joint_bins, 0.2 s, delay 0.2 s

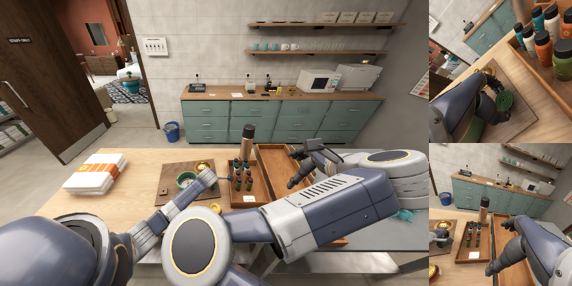R joints -67 93 70 119 -54 -88 -39, 483 -87 1281, 18 37 -91, 98 -6 17, 96, tips 15 -12 123, 21 106 124, 4 106 125, -13 107 122, -28 104 102. L joints 37 32 -61 79 -1 -67 48, 580 219 939, 4 1 -100, -93 -35 -4, 48, tips 15 -14 124, 24 -78 125, 6 -77 125, -10 -41 61, -21 -39 55. Torso joints 738. Base. Camera 115 32 1613, 74 28 -61, 35 -94 0

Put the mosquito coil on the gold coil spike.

128 128 128 128 128 128 128 255 128 128 128 128 128 128 128 128 128 128 128 128 128 128 128 129 131 127 133 131 122 127 89 128 128 128 128 128 128 128 128 128 128 127 127 128 127 127 128 128 128 128
